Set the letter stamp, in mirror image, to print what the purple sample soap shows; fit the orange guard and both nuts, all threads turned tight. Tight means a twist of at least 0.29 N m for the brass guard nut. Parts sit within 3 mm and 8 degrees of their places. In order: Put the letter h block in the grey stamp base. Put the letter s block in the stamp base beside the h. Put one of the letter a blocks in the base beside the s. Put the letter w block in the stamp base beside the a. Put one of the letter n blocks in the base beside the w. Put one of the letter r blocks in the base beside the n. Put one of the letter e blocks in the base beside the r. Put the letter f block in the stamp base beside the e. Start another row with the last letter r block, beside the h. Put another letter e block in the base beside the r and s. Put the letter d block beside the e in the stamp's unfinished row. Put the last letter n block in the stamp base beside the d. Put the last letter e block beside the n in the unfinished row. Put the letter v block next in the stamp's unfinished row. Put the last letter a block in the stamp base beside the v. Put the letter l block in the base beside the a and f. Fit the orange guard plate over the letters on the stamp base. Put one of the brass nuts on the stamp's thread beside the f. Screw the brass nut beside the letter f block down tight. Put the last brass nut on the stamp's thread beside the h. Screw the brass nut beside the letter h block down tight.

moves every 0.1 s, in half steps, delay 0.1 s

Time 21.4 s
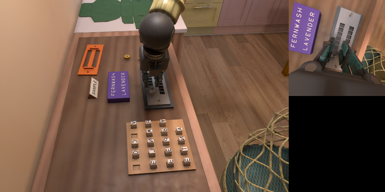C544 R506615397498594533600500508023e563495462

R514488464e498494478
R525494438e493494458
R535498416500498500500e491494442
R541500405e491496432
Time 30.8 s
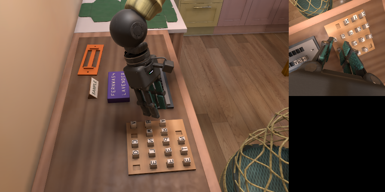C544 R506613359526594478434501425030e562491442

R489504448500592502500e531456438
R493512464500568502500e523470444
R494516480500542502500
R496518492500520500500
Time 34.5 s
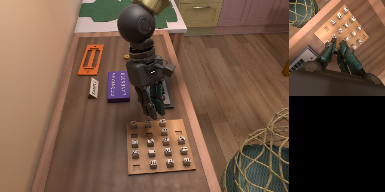C544 R506610360525594476432499426015e563490446

R507500576502386500500e482536530
R505500576502386500500e486530524
R503502578502384500500e492518520
R501502578502384500500e500508520
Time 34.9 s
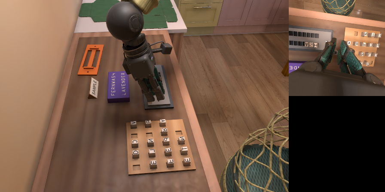C544 R508610377533594502510498401015e560496452

R499500576502386500500e506500524
R495500574502386500500e510494532
R493498572502386500500e515490542
R493500566502392500500e519488548
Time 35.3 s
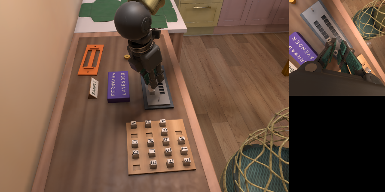C544 R507610391523594524574499433015e561496457

R495500558502402500500e523488552
R495504542500426500500e517492544
R496508526500452500500e512498530
R498520514500476500500e502506514
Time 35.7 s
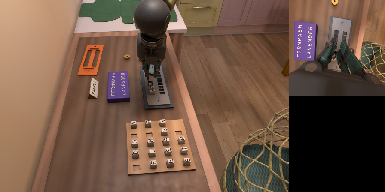C544 R506611404501594533600500497015e565494468

R500528504e492514502
R500526500
R500518498
hold
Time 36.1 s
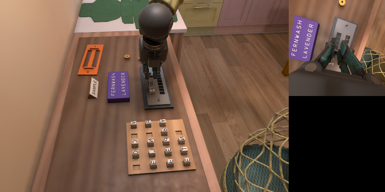C544 R505616405498594533600500508015e564497469

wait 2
R500500500
hold
R500504500500498502500
R500508498
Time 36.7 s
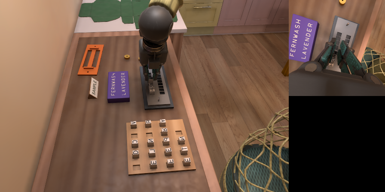C544 R505617405498594533600500508015e564497469

R502510498
R502510500
R500510500
R500510500
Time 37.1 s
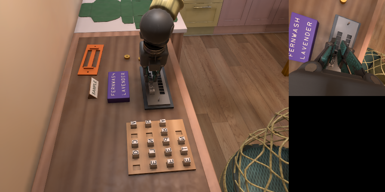C544 R506619405497594533600501508015e563498468

hold
hold
hold
R500500500500500500510
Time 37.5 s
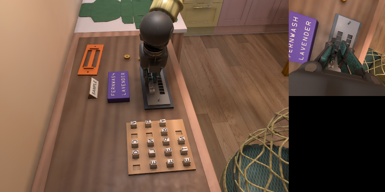C544 R506620405497594533600501508015e563498468

R500500500500500500508
hold
hold
R500496498
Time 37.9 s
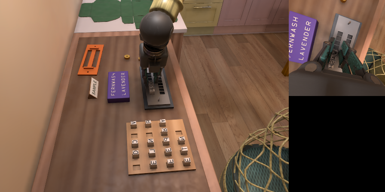C544 R506620405497594533600501508023e563498468

R500492498
R500482500
R500468500e510488508
R502466492500500500507e508488504
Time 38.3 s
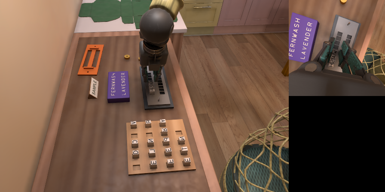C544 R505616405497594533600501508023e564496469

R506476482
R513488462
R523496436502498500500
R529498414e485498442
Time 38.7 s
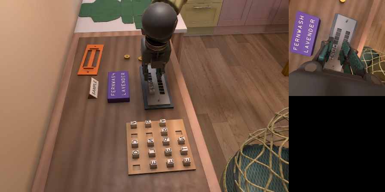C544 R508613397496594534600501509030e564494463

R533500402500498500500e483504436
R533500398e485502430
R535500396500498498500e487500424
R535500396500496498500e487502424
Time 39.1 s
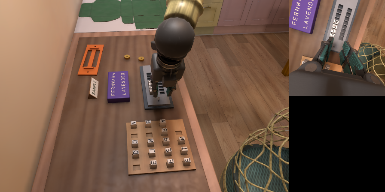C544 R514613379496594534600501510030e561494452

R533500396e489504424
R533500402498498500500e493506426
R533502406e495508428
R527506422e495510440
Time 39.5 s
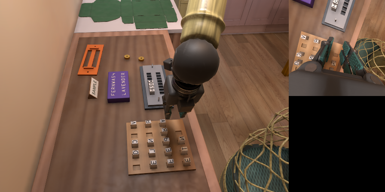C544 R522613357496594534599500512030e559495435

R519512446500498500500e495512456
R508516472
R504516488
R500510498
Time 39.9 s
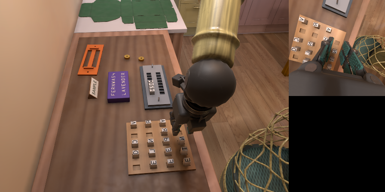C544 R525616346496594534599500513030e558498424

R500504500
hold
hold
R500504500
R502508500
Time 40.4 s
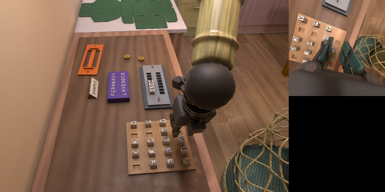C544 R525616346496594534599500513030e558498424

R502518500498500500500
R500524500
R500522500
R502516498
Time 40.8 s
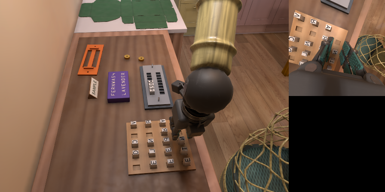C544 R525621347496594533599500513030e557500423

hold
R500502500
R500500500500500500480e498504504
R500500500e498504504
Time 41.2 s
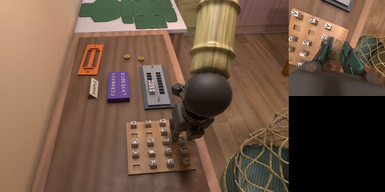C544 R526622346496594533599500513030e557500423

Re498502502
hold
R500498500
R500492500
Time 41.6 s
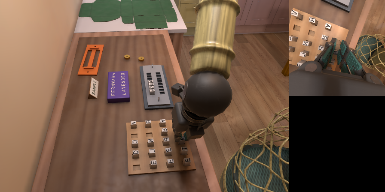C544 R526622346496594533599500513015e556501423

R500484500
R500466500
R500452504e512476514
R496452516e512476526
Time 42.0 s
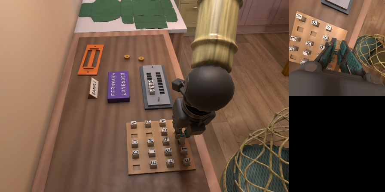C544 R525617346496594533599500513015e557499424

R490464534e510480536
R481482560500502500500e507486552
R473494582e505492566
R469498596500502500500e507494574
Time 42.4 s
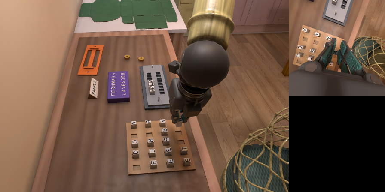C544 R522610358496594533599500512015e560494436

R467498602500504500500e509494576
R469500602e511496576
R467500602502502500500e513498576
R467500604502502500500e515500574
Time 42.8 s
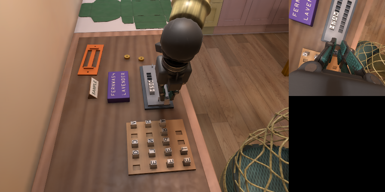C544 R515610378496595532599500511015e561493449

R467498604502502500500e517500572
R469498600502502500500e517502568
R471500592502502500500e517504562
R477502574502502500500e513504548
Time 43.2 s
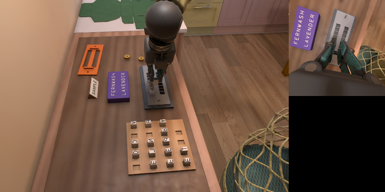C544 R508610402497594533600500509015e566494468

R483504550500502500500
R492516526
R496526510
R500526500
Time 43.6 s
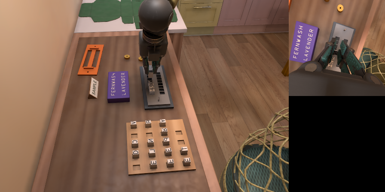C544 R505613409498594533600500508015e567495473

R500520498
R502512498
hold
R500500500
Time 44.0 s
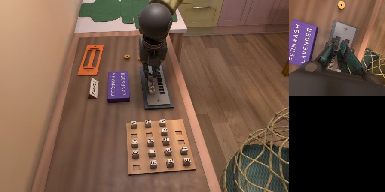C544 R505617409497594533600500508015e565497472

hold
R500500500
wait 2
R500504500
R500508500
R500510500
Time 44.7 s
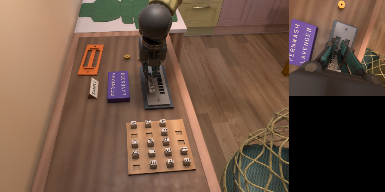C544 R505617409497594533600500508015e565497472

R500510500
R500510498e496508502
R500508500e496508502
R500504500e498504502
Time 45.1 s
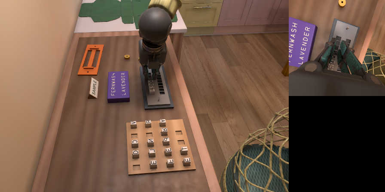C544 R505620409498594533600500508015e564498471

hold
hold
R500500500500500502510
R500500500500500502508
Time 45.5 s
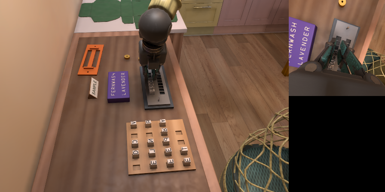C544 R505620409497594533600500508015e564499472

hold
hold
R500496500
R500492500
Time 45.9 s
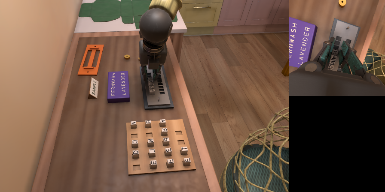C544 R505620409497594533600501508023e564498472

R500482498
R500470498
R500466492500500500507
R500476482e500496492
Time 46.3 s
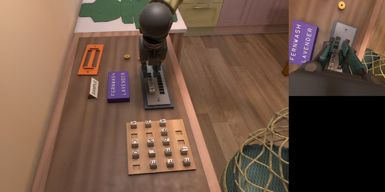C544 R505614409496594533600501508024e566495472

R499488460502498498500e490502474
R495496432502494498500e481506450
R493498410500494500500e475508434
R493500398500494500500e473510424
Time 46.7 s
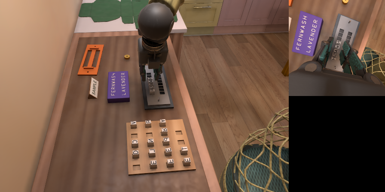C544 R504613395496594534599500511030e562496462

R496502392500494500500e473514418
R494502390500492500500e477516416
R493500396498492500500e481516422
R495500408498494500500e483516430
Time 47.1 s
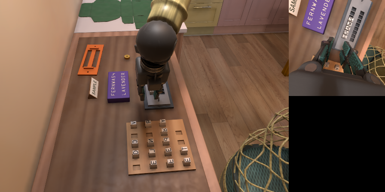C544 R503613375495594534599500515030e558499449

R497506428500496502500e487516444
R497516454
R498518476
R500514492498498500500
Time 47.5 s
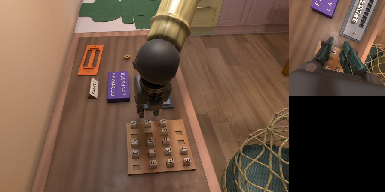C544 R502615361494594534598500518030e555503435

R500508500
hold
hold
hold
R500504500
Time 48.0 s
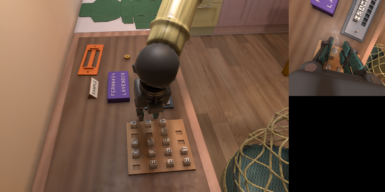C544 R502616361494594533598500519030e555503435

R500508500
R500518500
R500524500
R502522500
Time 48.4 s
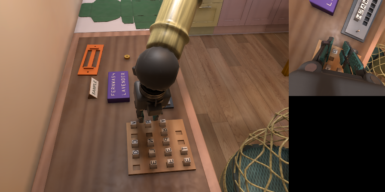C544 R502619361494594533598500519030e554504434

R500514500
hold
hold
R502500500500500500480
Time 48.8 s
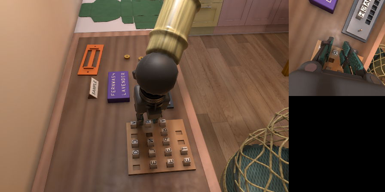C544 R502622361494594533598500519030e553506434

hold
hold
hold
hold
R500494500
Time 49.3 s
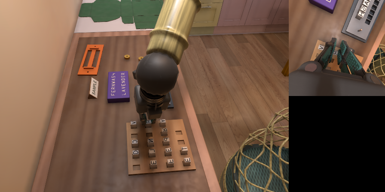C544 R502622361494594533598500519015e553506434

R500484500
R500466500e508486510
R500452504e512478516
R502452518500502500500e514474524
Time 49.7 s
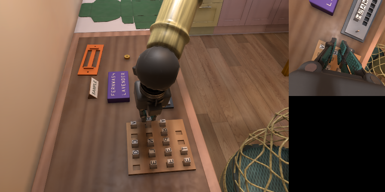C544 R502617361494594533598500519015e554504435

R502464534e514476534
R503480560500504500500e513480550
R505492586500506500500e515482568
R505500602500506500500e519484578
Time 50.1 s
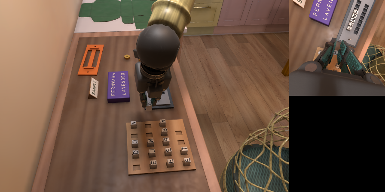C544 R503610374494594533599501516015e558498446

R507502608500506500500e521488580
R507500606500506498500e525488582
R507498606502506498500e527490580
R507498602502506500500e527492574
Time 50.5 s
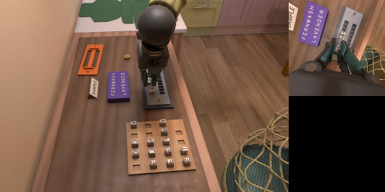C544 R504611397496594533599500512015e563495464

R505500592502506500500e527492566
R503502566500504500500e519498546
R501508542500504500500e510502528
R502520518e498508510
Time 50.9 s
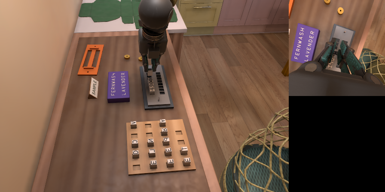C544 R505611412497594533600500508015e568495476

R500528504e490514498
R500526500
R500516500
hold
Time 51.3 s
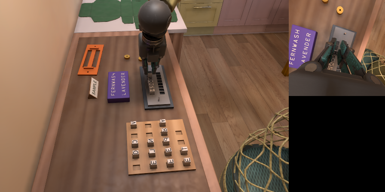C544 R505616413497594533600500508015e567497475

hold
hold
R500502500
R500506500502498498500
R498510500
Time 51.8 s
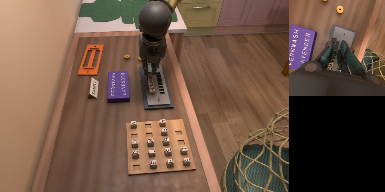C544 R505617413497594533600500508015e566497475

R498510498500500500500
R500508500
R502508500
R502508500
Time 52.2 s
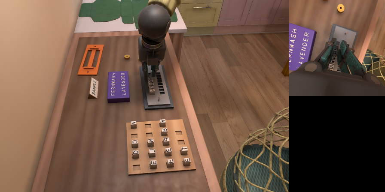C544 R505619413497594534600500508015e565498474

R500504498
hold
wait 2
R500500500500500500510
R500500500500500500508
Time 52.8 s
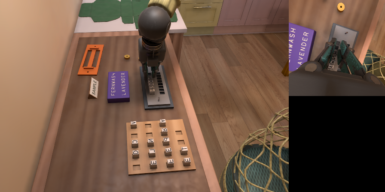C544 R505620413497594534600500508015e565498474

hold
hold
hold
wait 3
R500496500
